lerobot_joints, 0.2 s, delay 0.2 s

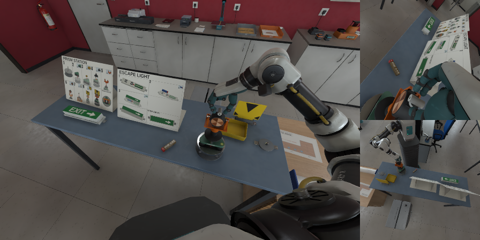R joints 20 68 127 94 -84 -13, 392 -293 294, -2 1 -100, 57 82 -1, 26, tips 14 26 124, 24 67 125, 6 68 125, -10 41 61, -22 39 56. Torso joints 433. Base. Camera 67 -29 674, 63 -20 -75, -30 -96 0
{"j1.pos": 19.6, "j2.pos": 67.7, "j3.pos": 127.3, "j4.pos": 94.4, "j5.pos": -83.6, "j6.pos": -13.1, "grip.pos": 27, "thumb_x.pos": 14.5, "thumb_y.pos": 25.8, "thumb_z.pos": 124.4, "index_x.pos": 23.8, "index_y.pos": 66.6, "index_z.pos": 125.1, "middle_x.pos": 5.8, "middle_y.pos": 67.6, "middle_z.pos": 125.5, "ring_x.pos": -10.1, "ring_y.pos": 40.7, "ring_z.pos": 60.7, "little_x.pos": -21.8, "little_y.pos": 39.3, "little_z.pos": 55.6, "t1.pos": 432.7, "forward.pos": 0.0, "left.pos": 0.0, "turn_left.pos": 0.0}

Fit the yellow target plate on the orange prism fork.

{"j1.pos": 26.4, "j2.pos": 66.3, "j3.pos": 126.5, "j4.pos": 96.9, "j5.pos": -89.2, "j6.pos": -10.6, "grip.pos": 27, "thumb_x.pos": 14.6, "thumb_y.pos": 26.1, "thumb_z.pos": 124.4, "index_x.pos": 23.9, "index_y.pos": 67.1, "index_z.pos": 125.1, "middle_x.pos": 5.8, "middle_y.pos": 67.9, "middle_z.pos": 125.6, "ring_x.pos": -10.1, "ring_y.pos": 40.8, "ring_z.pos": 64.0, "little_x.pos": -21.1, "little_y.pos": 39.2, "little_z.pos": 59.3, "t1.pos": 432.7, "forward.pos": -0.1, "left.pos": -0.2, "turn_left.pos": 0.0}
